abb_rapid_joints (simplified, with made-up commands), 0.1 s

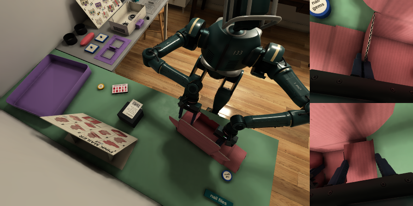R joints 90 24 -91 109 -118 79 93, 487 -13 882, 47 14 -87, -4 -98 -18, 66. L joints 97 50 -113 111 -115 59 62, 506 205 801, 41 -5 -91, -14 -99 -1, 2. Torso joints 291. Base. Camera 849 40 1720, -38 -28 -88, -53 85 -4
T_ROB_R: MoveAbsJ [90.3,24.3,-90.9,108.9,-117.9,78.7,92.7], v10, fine, tool0;
T_ROB_R: g_MoveTo 66.2;
T_ROB_L: MoveAbsJ [97.2,49.6,-113.5,110.9,-115.0,58.6,62.4], v10, fine, tool0;
T_ROB_L: g_MoveTo 2.5;
Set_torso [291.4];
Set_base [0.0,0.0,0.0];

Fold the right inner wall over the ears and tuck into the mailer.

T_ROB_R: MoveAbsJ [89.9,25.7,-90.2,109.5,-115.1,78.9,91.6], v100, fine, tool0;
T_ROB_R: g_MoveTo 69.7;
T_ROB_L: MoveAbsJ [97.1,49.5,-113.6,111.0,-116.1,58.7,63.1], v10, fine, tool0;
T_ROB_L: g_MoveTo 0.0;
Set_base [-0.1,0.1,0.0];
